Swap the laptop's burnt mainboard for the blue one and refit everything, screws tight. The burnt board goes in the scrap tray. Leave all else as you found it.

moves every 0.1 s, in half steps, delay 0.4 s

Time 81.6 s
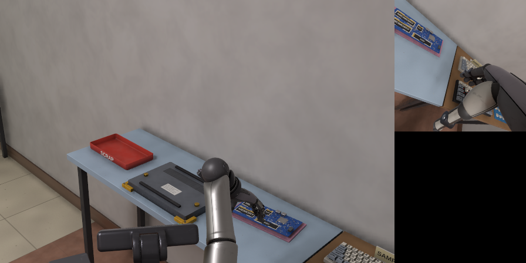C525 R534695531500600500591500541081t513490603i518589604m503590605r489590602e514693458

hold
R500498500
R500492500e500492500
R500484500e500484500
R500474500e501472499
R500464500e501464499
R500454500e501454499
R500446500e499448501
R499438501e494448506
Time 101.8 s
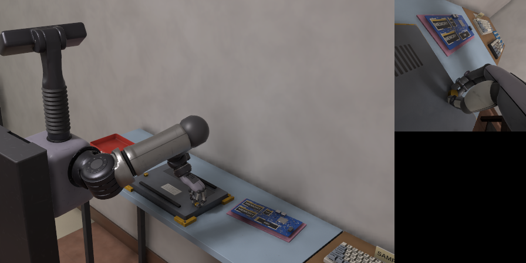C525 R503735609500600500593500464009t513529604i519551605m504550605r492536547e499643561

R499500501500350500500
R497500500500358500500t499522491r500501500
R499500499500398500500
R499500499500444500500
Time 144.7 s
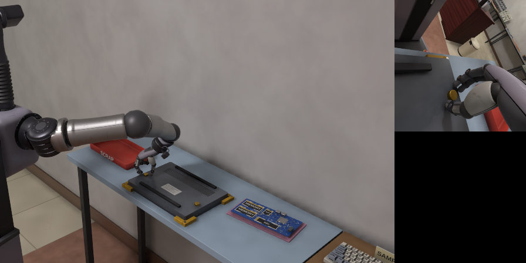C525 R453735659500600500401500516025t512521604i520558605m505558605r492534555e453657598

R497500500500490500500t500503500i500494500m500495500
R497500500500490500500t500504501i500498500m500495500
R499500499500490500500t500499500m500494499
R500500500500492500500t501508498i499494498m500497498
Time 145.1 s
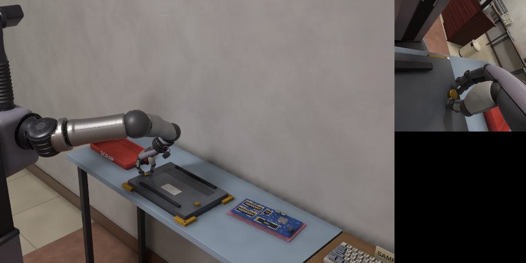C525 R453735659500600500401500512014t513525604i520552606m505552605r492534555e453657599

R500500500500490500500t501516494i498490496m500494496r500500498
R500500500500478500500t502523491i497487495m500491495
R499500499501464499500m500490495r500500497
R497500500500454500500
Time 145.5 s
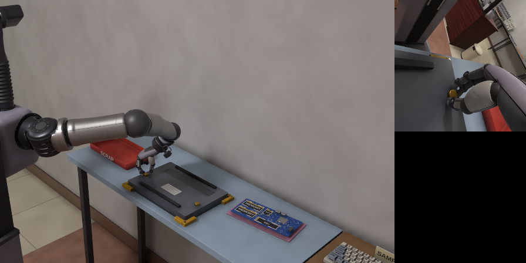C525 R453735659500600500400500507012t513525605i521550606m505548606r492534555e452657601

R499500499500446500500t502520492r500500498
R499500499499432499500r500500498
R500500500500412497500
R499500501500390497500r500500498
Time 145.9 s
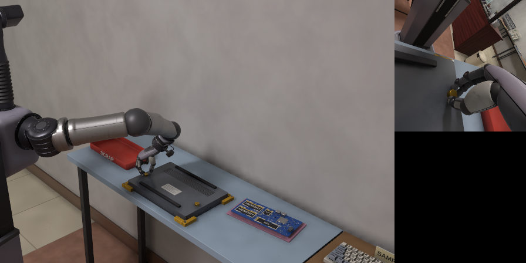C525 R453735659500600500401500490009t513527604i520550606m506549605r492534552e452657604

R499500501500372500500
R499500501500360500500r500500498
R499500501500356500500
R499500501500354500500
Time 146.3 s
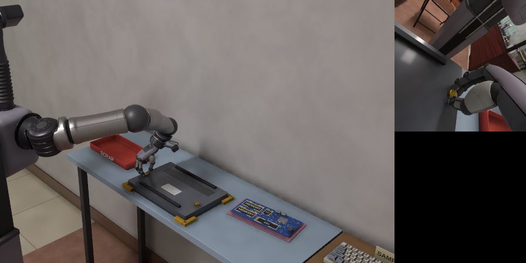C525 R453735659500600500415500447010t513527604i520550606m506549605r492534550e450657613

R499500501499354499500r500501499
R499500501500354500500
R499500501501354499500
R497500503501356499500
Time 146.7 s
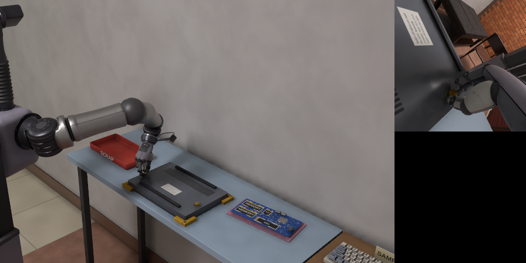C525 R453735659500600500480500402010t513527604i520550606m506549605r492534549e446654621

R497500503501356499500t501520492r500501499
R497500503500356500500
R497500503499354501500
R497500503499354501500
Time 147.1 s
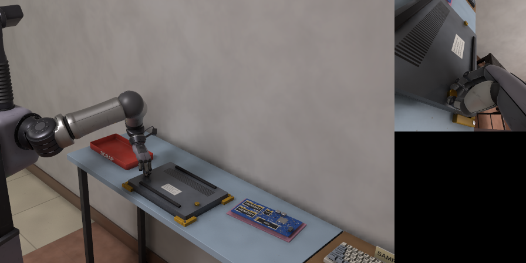C525 R453735658500600500559500419010t513527604i520550606m506549605r492535548e446647619

R496500501500354500500
R496500501501356501500e514498377
R496500501500356500500t504521492i498489496
R493500501500354500500
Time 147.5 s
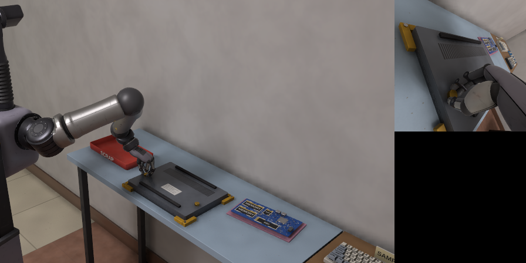C525 R453735658500600500599500489010t511527604i520549606m506549605r492536547e447642607

R494500500500362500500
R494500500500400500500
R494500500500446500500
hold
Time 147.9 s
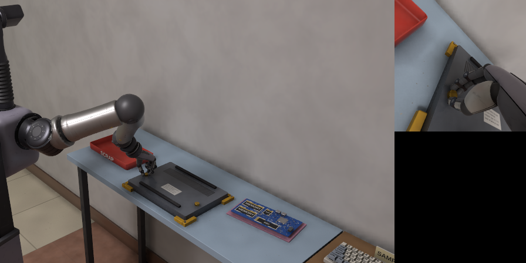C525 R454735659500600500575500566009t512527604i520549606m506549605r492536547e449641589

hold
hold
Rt505520492m498488494
R494500500t503511497i499494498m499494497
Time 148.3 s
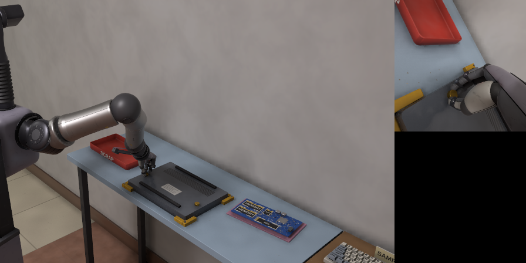C525 R453735659500600500540499592009t511527604i521549606m506550605r492536547e447637585

R494498500499506501500t500499500i500501500m501500500
R496498501499532501500t500498500i500502500m501502500e504512496
R496496501499574501500t500497500i500503500m501503500
R496496501500612500500t500496500i500503500m500503500
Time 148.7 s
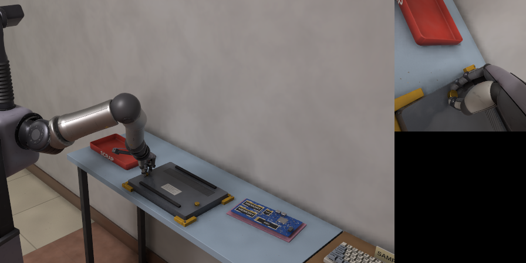C525 R453735659500600501539499592009t511528604i521549606m504549605r492536547e447637585

R497496500500636500500t501494500i500508500m500507500r500499502
R499496501500644500500t501496500m500507499r500499504
R497498503500644500500i499504499m500504499r500498505
R497498503499642499500r500499505
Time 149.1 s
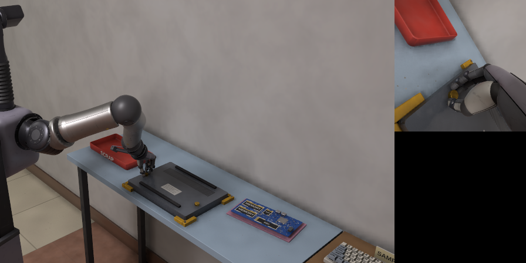C525 R453735659499600500566500575016t511524604i521552606m506554606r492536547e448640586

R496500501499642499500m500499500r500499504
R496498501499642499500r500500503
R496498501500642500500
R496498501500642500500r500500501
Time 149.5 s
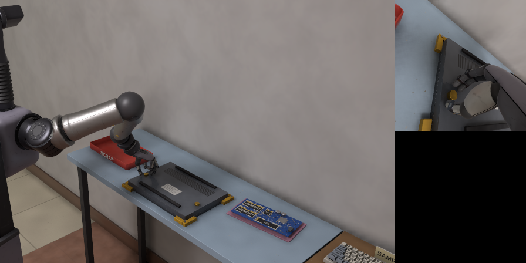C525 R453735659499600500600501503026t512521604i520558605m506559605r492534552e448642603

R497498500500642500500
R497500500500642500500
R497500500500642500500
R497498500500642500500
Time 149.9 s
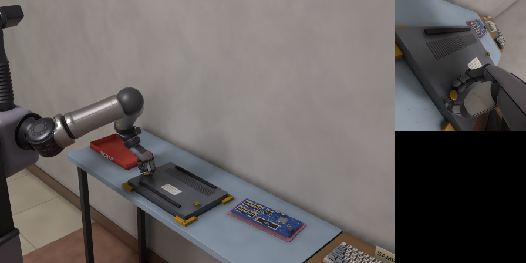C525 R453735659500600500570500429025t512520604i520558605m506558605r492534555e446645617

R497498500500642500500
R499498499500642500500
R499498499500642500500
R499498499501644501500
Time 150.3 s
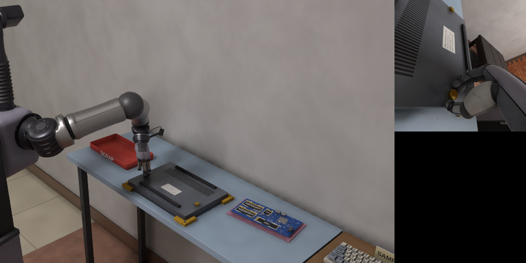C525 R453735659500600500496500400025t512520604i520558605m506558605r492534555e446652621

R499498499501644501500
R499500499501642501500
R499500499499642501500
R497500497499642501500
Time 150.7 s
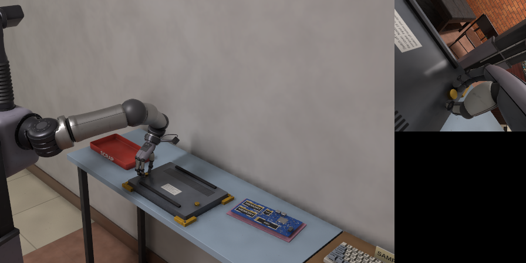C525 R453735659501600500424501435025t512520604i520558605m506558605r492534555e449656616

R497500497499644501500
R496500499501618501500
R494500500501574501500
hold
